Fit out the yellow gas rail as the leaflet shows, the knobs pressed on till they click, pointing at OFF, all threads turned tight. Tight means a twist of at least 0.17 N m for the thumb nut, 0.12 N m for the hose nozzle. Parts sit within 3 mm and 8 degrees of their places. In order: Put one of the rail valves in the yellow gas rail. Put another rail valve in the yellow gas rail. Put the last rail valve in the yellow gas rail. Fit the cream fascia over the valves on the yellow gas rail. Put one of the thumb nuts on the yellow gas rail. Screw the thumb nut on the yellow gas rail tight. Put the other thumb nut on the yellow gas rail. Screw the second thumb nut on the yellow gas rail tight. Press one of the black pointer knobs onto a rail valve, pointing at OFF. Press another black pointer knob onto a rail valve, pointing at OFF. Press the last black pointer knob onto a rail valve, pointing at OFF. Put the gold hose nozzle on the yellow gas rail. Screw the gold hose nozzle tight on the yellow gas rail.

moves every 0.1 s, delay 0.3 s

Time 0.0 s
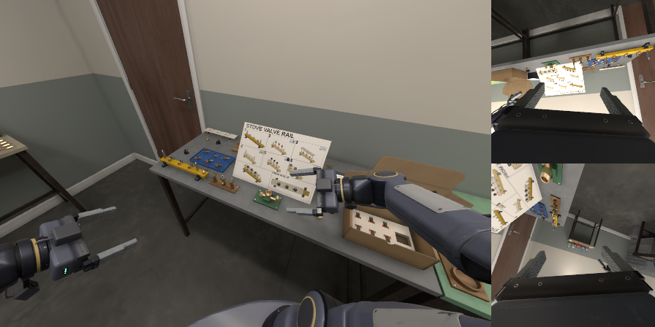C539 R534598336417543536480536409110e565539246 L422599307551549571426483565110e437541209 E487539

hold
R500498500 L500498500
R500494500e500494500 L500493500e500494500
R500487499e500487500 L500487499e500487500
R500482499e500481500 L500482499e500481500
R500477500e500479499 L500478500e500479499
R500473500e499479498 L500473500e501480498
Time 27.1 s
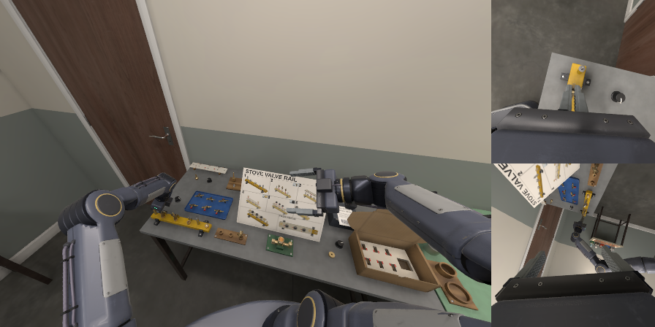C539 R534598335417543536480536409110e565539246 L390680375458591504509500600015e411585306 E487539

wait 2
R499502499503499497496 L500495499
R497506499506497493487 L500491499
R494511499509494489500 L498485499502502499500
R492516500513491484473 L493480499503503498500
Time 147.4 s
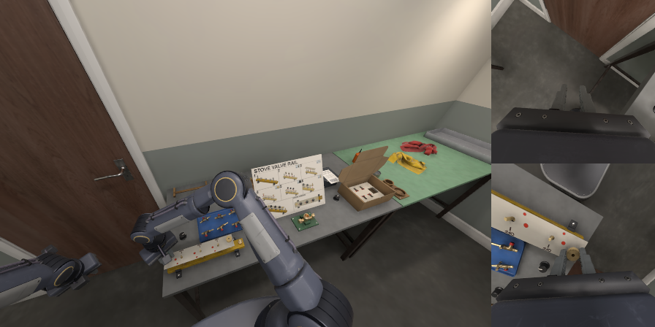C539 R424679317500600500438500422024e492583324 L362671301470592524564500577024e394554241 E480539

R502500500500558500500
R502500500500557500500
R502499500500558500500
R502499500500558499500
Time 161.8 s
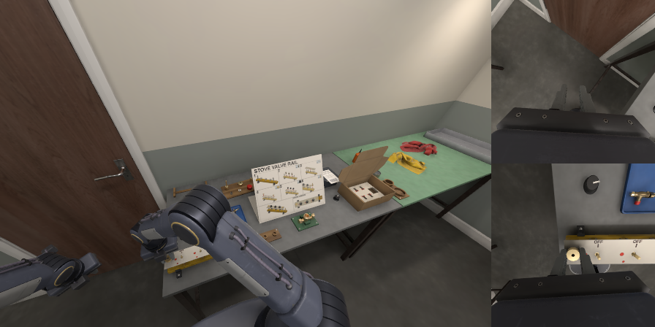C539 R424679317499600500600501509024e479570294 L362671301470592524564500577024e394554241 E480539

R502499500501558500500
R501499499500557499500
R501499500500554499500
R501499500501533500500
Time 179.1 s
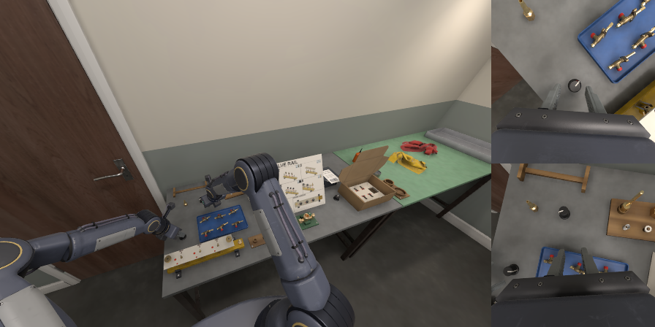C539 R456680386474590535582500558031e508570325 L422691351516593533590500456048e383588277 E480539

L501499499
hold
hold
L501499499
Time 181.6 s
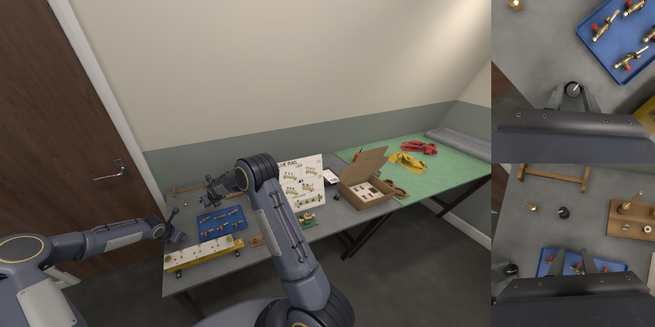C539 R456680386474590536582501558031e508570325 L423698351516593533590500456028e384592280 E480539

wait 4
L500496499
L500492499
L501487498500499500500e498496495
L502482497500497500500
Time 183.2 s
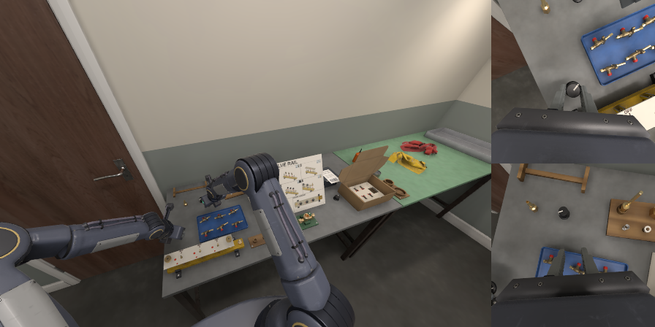C539 R456680387474590536582500558031e507570325 L426680342503593537600500494027e396569275 E480539

L511482472500466500500e521482495
L511484472500466500500
L511487474500469500500
L510491477500473500500
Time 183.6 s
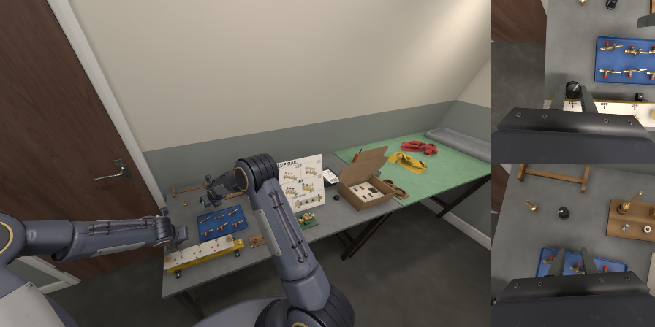C539 R456680387474590535582501558031e507570325 L431671330483593532588500547027e406558272 E480539

L508497481499478500500
L506500486499484500500
L504503491500491500500
L502504495500496500500
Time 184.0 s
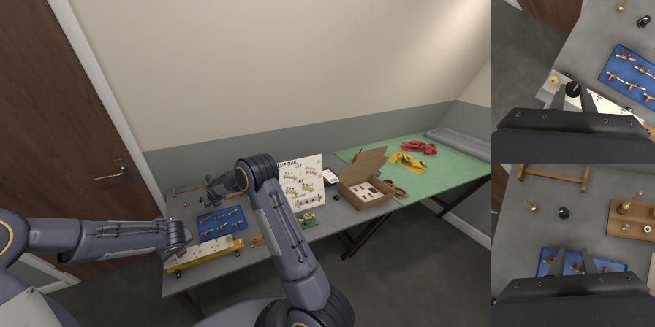C539 R456680387474590536582501558031e507570325 L435667321473593524567500574027e413554272 E480539

hold
hold
hold
L501500500
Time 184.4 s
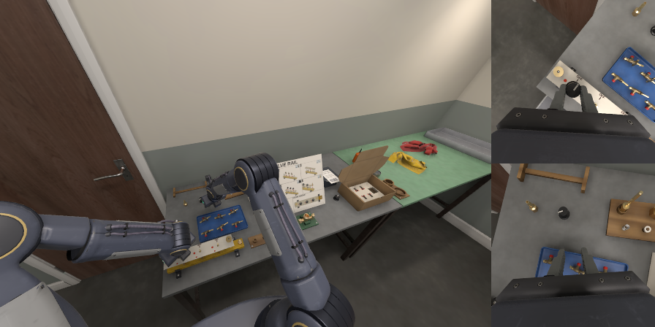C539 R456680387474590535582501558031e507570325 L436669319471593521560501580027e415554274 E480539

L501502500501499500500
L500504499
L500504499
L500504499
L500505499
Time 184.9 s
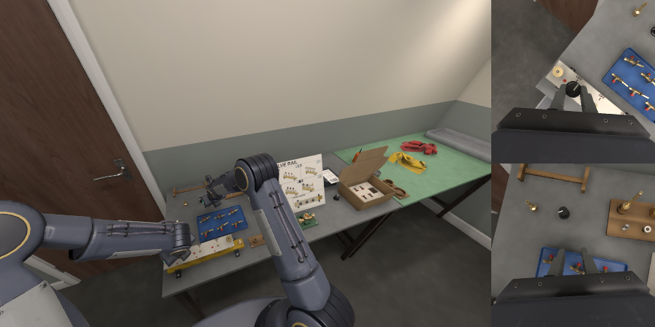C539 R456680387474590535582501558031e507570325 L436670319471593522559500580027e415555275 E480539

L500505499
L501505500
L501504500
L501504499
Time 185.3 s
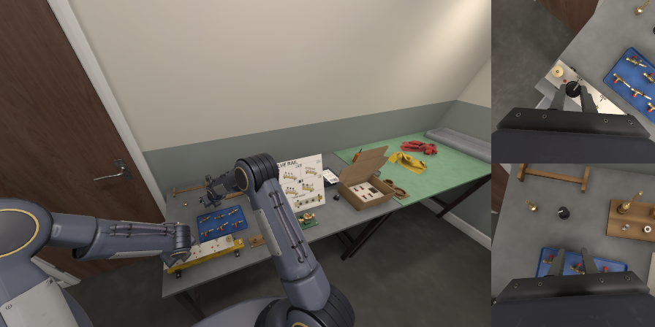C539 R456680387474590535582501558031e507570325 L435672319471593522559500580027e415556276 E480539

L500505499
L500505499
L500504499
L501504499
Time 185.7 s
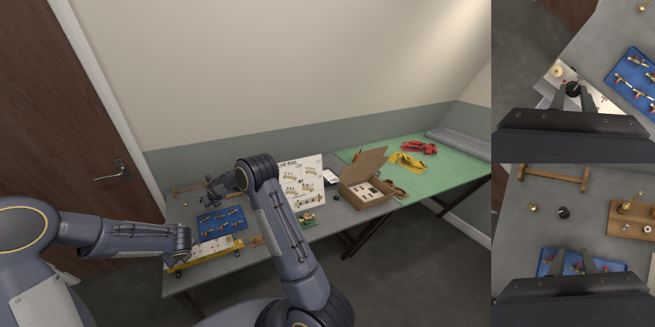C539 R456680387474590536582501558031e507570325 L435675319471593522559500580027e415557278 E480539

L501504499
L500504499
L500503499
hold
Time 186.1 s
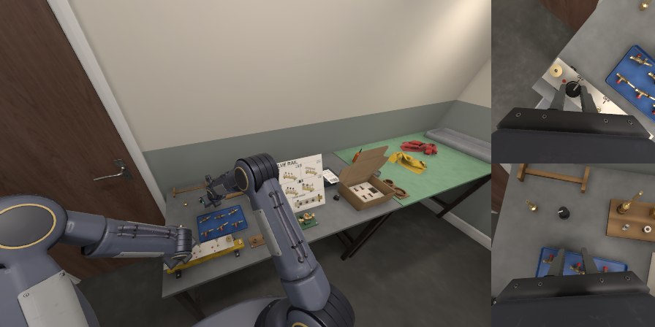C539 R456680387474590535582501558031e507570325 L436677319471593522559500580027e415558280 E480539

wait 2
L501503499
L501505499
L500507499
L500508499
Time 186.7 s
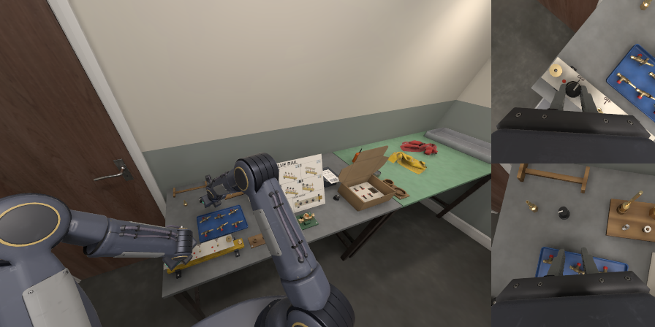C539 R456680387474590536582501558031e507570325 L435677319470593522559500580027e416559281 E480539

L500510499
L501511499
L501513499
L500514498
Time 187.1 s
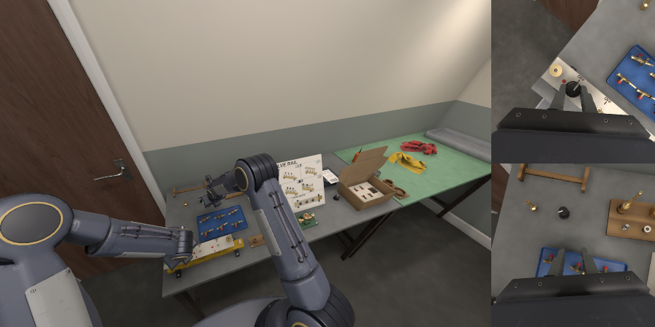C539 R455680387474590536582501558031e507571326 L435678320470593523559500581028e416559282 E480539

L500516499
L500500500500500500500
L500500500499500499500
hold
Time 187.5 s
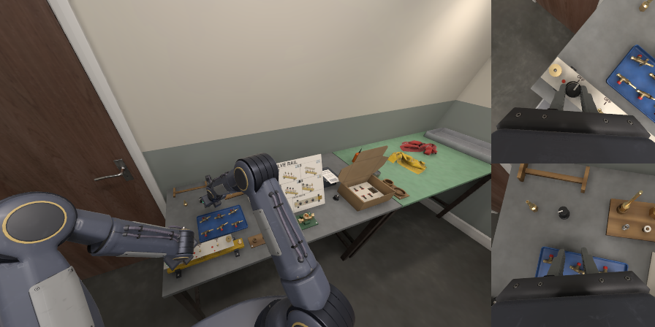C539 R455680387474590536582501558031e507571326 L435678320469592523559500581028e416560283 E480539

L501500499501500499500
hold
hold
L501498499500500499500
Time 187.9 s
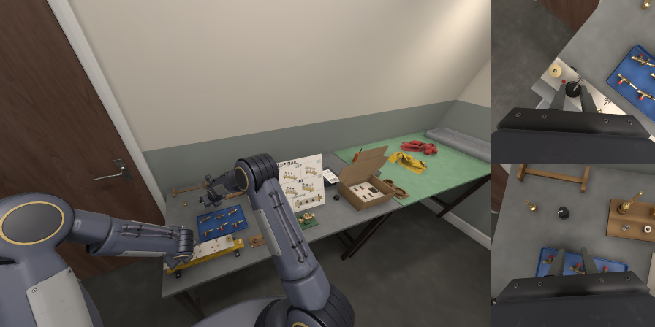C539 R456680387474590535582501558031e507570325 L435678320469593522559501581027e416559281 E480539

L501497499
L501497499
L501497499500500500500
hold
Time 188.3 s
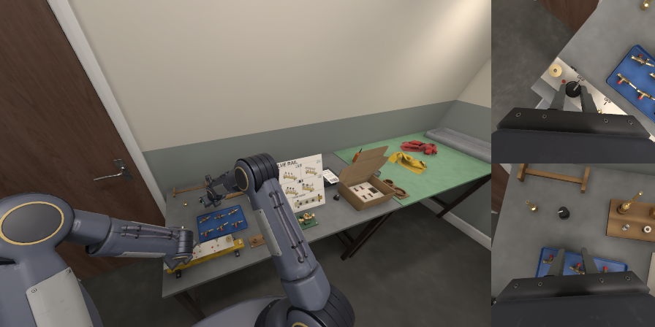C539 R456680387474590535582501558031e507570325 L435678319471593522559500581027e416559281 E480539

hold
hold
L501499499
R501500499
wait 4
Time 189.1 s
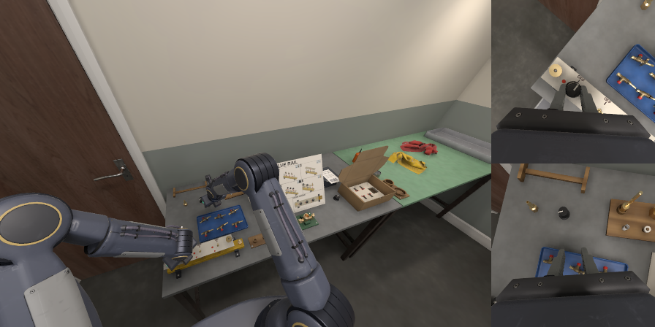C539 R456680387474590536582501558031e507570325 L435678319471593522559500581027e416559281 E480539

hold
hold
L500499499500500500515
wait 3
L501500499
hold
hold
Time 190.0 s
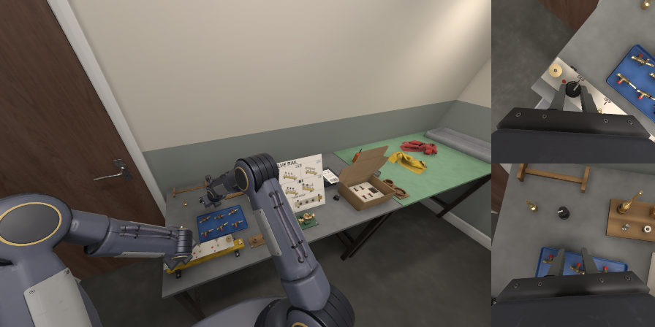C539 R456680387474590535582501558031e507570325 L435678319471593522559500581041e416559281 E480539

hold
hold
hold
R507498497 L501494499
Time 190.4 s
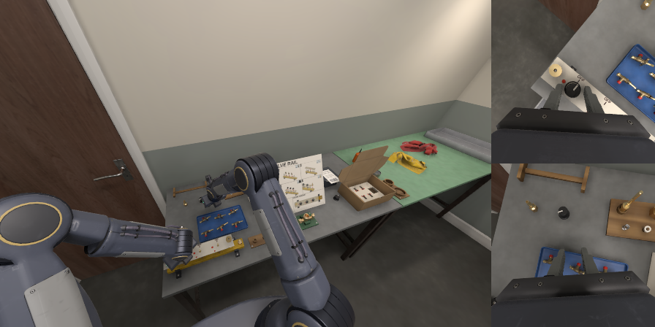C539 R456680387474590535582501558031e507570325 L435678319471593522559500581042e416559281 E480539

R515495495500500499503 L500489499
R526492493500501498500 L497486501500502499500
R536490491500501498504 L493484504501505499500
R546488488500501497500 L485485511501509499500
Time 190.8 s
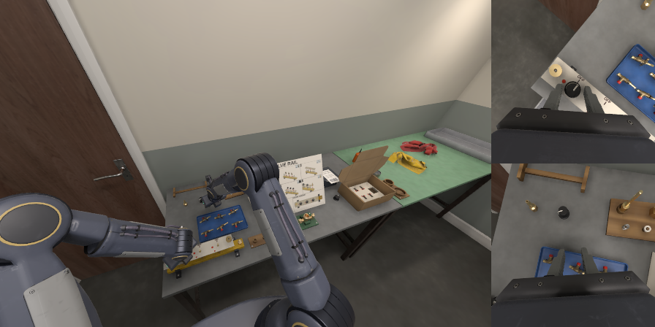C539 R458680386475590535582500558031e509569325 L436676319471593522559500581042e416557279 E480539

R555486486500501496503 L477489518501513498500
R558485485500501496500 L468497526502516498500
R559485484500501496500 L463505533502518500500
R561485484500501496500 L459512539502518502500
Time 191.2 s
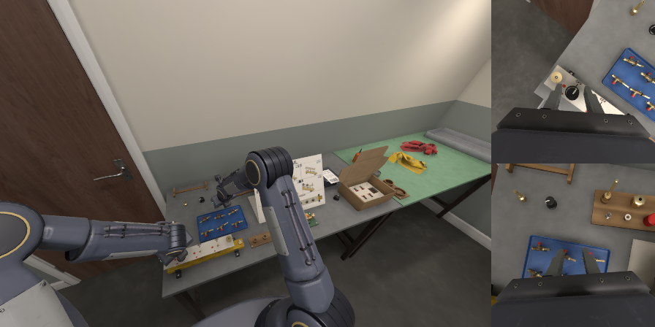C539 R475675382479591536582497556038e519559321 L431670323475593525567498574042e410555271 E480539

R561485484500501495504 L460516539502518503500
R560485484500501495500 L466516534502516503500
R560484484500501496503 L472514528502514504500
R561484484500502496500 L480510521501511503500e486519507
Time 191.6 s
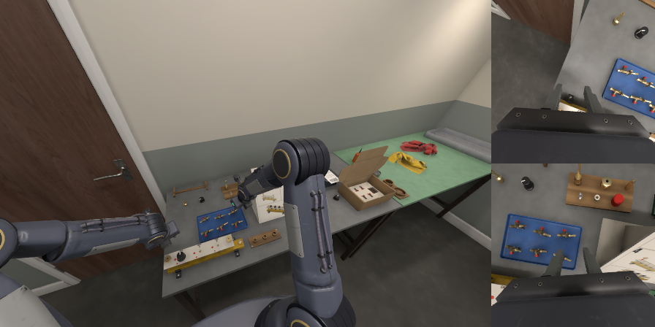C539 R500669375484592537583492555042e535550313 L414673338482593533584497555042e401562272 E480539

R561484485500502496500 L488506513501508502500e488514504
R560485488500503496500 L494502506501504501500
R561487492500505496500 L498500502501502501500
R559489499500507497500
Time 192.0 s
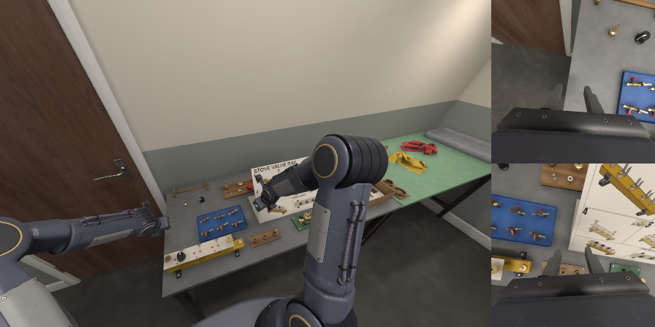C539 R530661368491592537583486553045e552544302 L403679350485591538593500536042e395569275 E480539

R558491508500510499503
R559493516500514500500
R558494522501517500500
R558496525501518500500
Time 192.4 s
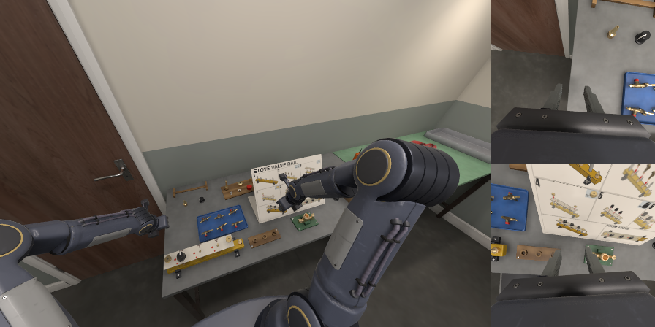C539 R552657367498593538587483546045e563543295 L402680351485591539594500535042e394570276 E480539

R557498525502517501500
R556504526502517502500
R552510526502516502500
R551518527503516502500
